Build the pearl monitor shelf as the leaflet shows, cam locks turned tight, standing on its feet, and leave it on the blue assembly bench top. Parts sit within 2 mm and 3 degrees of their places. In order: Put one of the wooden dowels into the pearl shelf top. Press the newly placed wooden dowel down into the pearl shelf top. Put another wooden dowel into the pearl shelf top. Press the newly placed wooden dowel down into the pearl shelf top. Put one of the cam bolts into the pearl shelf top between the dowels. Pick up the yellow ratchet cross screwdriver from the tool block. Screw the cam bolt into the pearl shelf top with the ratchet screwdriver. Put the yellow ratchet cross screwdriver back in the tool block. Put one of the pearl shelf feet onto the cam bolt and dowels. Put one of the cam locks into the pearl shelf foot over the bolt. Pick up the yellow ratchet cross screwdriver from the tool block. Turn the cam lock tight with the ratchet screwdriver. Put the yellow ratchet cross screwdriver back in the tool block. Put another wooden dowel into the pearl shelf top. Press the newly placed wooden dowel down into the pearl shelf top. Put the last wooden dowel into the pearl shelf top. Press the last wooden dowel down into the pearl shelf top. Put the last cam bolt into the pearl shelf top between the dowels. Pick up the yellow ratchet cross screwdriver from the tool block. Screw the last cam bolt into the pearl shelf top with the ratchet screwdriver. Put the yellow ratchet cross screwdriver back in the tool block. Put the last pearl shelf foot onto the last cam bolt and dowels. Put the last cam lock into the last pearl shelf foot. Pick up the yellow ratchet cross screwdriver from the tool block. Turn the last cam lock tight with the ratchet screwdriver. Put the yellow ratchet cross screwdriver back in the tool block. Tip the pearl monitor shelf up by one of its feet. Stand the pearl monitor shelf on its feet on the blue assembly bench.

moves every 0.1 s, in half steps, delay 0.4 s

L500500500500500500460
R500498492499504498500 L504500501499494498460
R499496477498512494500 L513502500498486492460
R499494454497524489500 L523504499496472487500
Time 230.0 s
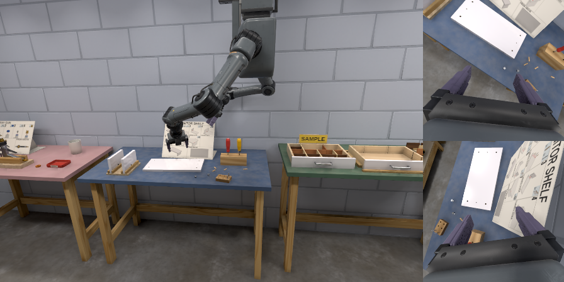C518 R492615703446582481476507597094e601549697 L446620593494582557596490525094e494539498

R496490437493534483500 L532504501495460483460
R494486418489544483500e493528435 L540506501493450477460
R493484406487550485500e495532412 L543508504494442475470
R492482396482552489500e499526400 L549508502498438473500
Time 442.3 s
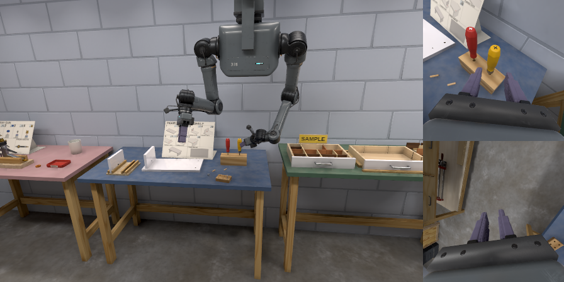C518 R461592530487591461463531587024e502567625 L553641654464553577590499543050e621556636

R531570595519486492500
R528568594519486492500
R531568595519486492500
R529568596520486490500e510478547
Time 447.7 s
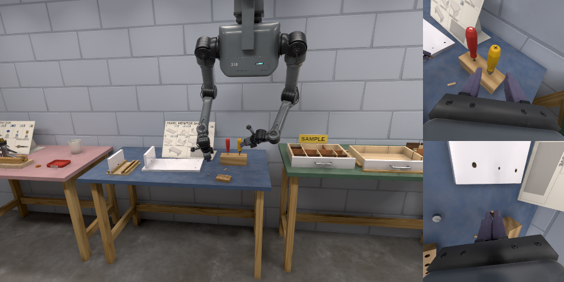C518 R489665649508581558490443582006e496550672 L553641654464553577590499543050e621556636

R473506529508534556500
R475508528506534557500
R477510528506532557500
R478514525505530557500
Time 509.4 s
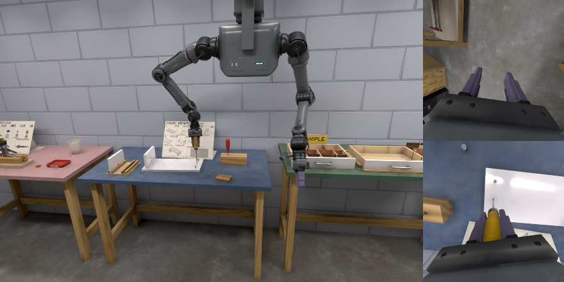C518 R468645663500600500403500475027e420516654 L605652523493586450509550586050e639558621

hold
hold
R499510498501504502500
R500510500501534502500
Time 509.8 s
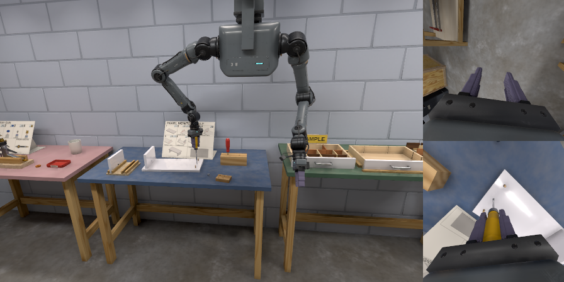C518 R467645662501600500428501430027e420516652 L605652523493586450509550586050e639558621

R500510500501570502500
R498512501500588500500
R499510502500594500500
R501510502501594502500
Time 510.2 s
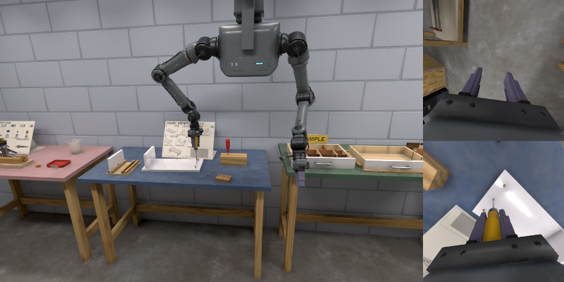C518 R468645662500600500426500433027e420516652 L605652523493586450509550586050e639558621

R500510500502594501500
R500510500502596501500
R502510499502594501500
R502510501501594502500
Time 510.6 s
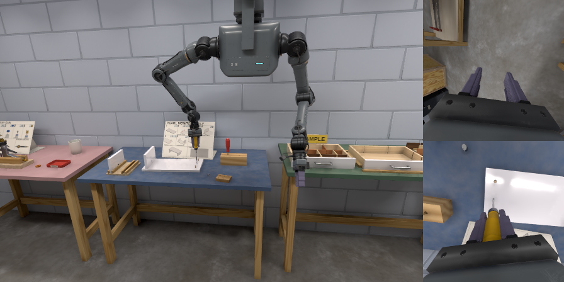C518 R468645663500600499400500491027e420515654 L605652523493586450509550586050e639558621

R501510504500594500500
R501510502502594499500
R500510500504596499500
R504510501502596501500
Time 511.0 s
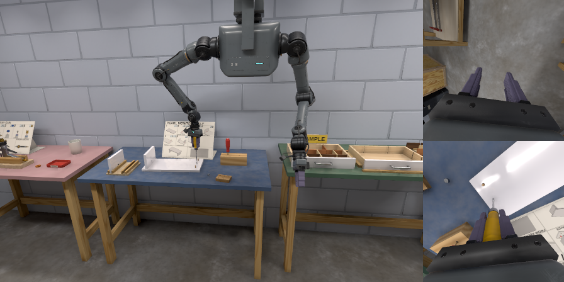C518 R468645663500600500418500557027e421515656 L605652523493586450509550586050e639558621

R504510501502594501500
R502510501502594499500
R500510500501594498500
R502510499502596499500
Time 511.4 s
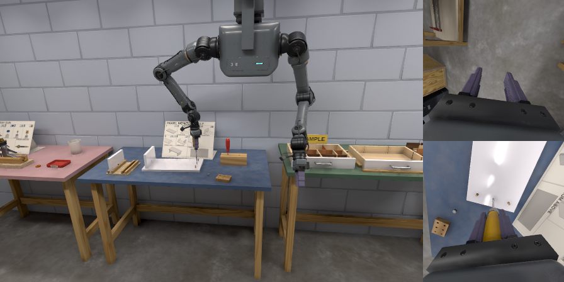C518 R468645663501600500475500597027e422514658 L605652523493586450509550586050e639558621

R502510499502596499500
R502510501500594500500
R504510501500594500500
R504512499502596499500
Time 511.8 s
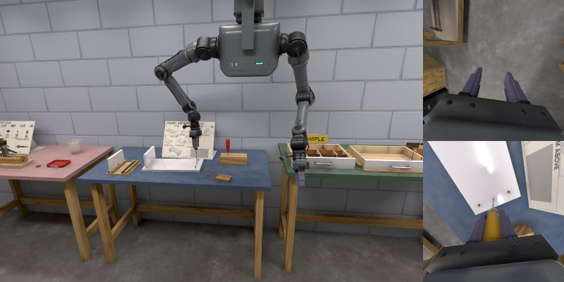C518 R468646662501600500543500590027e423513661 L605652523493586450509550586050e639558621

R502510499501594498500
R501510498501594498500
R504510499500596500500
R502512499500594500500
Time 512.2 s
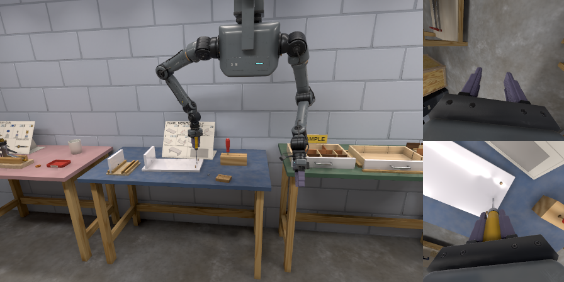C518 R468646662500600499591501542027e425512665 L605652523493586450509550586050e639558621

R502510499499546498500
R502510499499472498500
R504512501500426500500
R504512499502410499500
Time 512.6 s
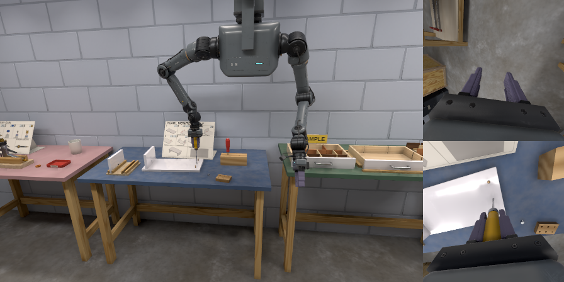C518 R468646662499600500596501473027e427511668 L605652523493586450509550586050e639558621

R504510499502408499500
R502510499501408498500
R502510501499408498500
R502512501499408498500
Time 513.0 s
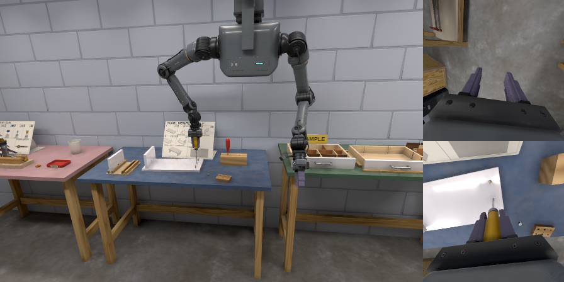C518 R468646662499600499600500498027e427511668 L605652523493586450509550586050e639558621

R502512501502408499500
R502510501502408499500
R502510501502408499500
R502510501502408499500
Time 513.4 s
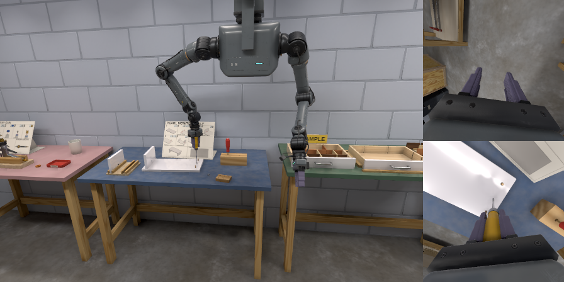C518 R468646662500600499578500563027e425512664 L605652523493586450509550586050e639558621

R501512502502408499500
R501512502502408499500
R501510502502406499500
R501510502502406499500
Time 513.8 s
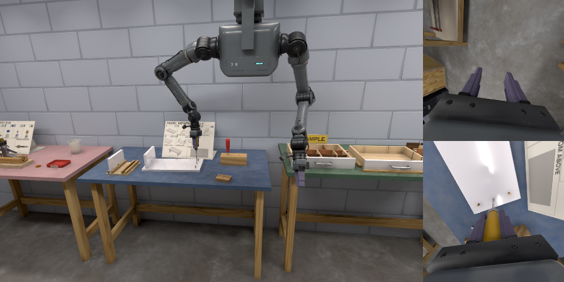C518 R468646662500600500520500598027e423513661 L605652523493586450509550586050e639558621

R499510502502408499500
R498510501502408499500
R500510500502408501500
R501510502501408502500
